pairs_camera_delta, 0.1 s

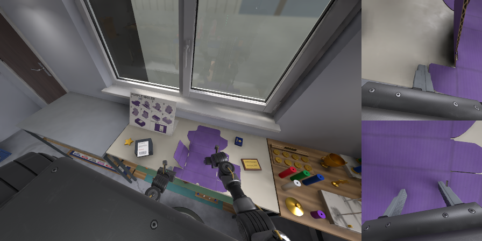R 215 300 870, 0 39 92, 100 0 0, 75. L -71 334 841, 18 1 98, 95 25 -18, 0. Base. Camera 864, 0 -67 -74

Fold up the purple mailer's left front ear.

R: position x=+1 y=+10 z=+7 rotation rx=-0.7 ry=+0.2 rz=+0.2 grip=+1 | L: position x=+10 y=+3 z=+1 rotation rx=-0.5 ry=+0.0 rz=+0.0 | base forward=+0 left=+0 turn_left=+0.0
